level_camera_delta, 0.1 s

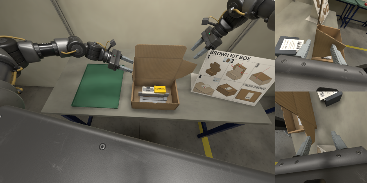R 320 410 508, -42 91 2, 5 0 100, 60. L -38 461 454, 89 44 -5, -6 0 -100, 60. Base. Head 14 59. Camera 697, 0 85 52, 100 0 0

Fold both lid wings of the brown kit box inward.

R506535501500500501500 L517502505499499488486 B500500500 E499500
